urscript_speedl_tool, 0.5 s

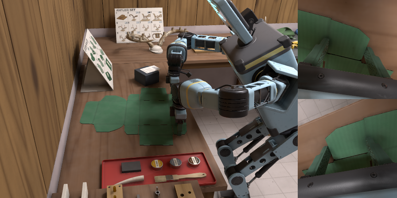R 143 776 1440, 0 100 -7, 0 -7 -100, 71. L 145 775 1115, 0 100 8, 1 8 -100, 71. Base. Camera 791, 0 49 87, 100 -1 0

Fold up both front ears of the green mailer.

speedl(in_tool([-0.001, 0.015, -0.055, 0.00, 0.00, 0.00]), a=5) # right
rq_move(92) # right
speedl(in_tool([0.001, -0.017, -0.057, 0.00, 0.00, 0.00]), a=5) # left
rq_move(93) # left
set_base([0.000, 0.000, 0.000])
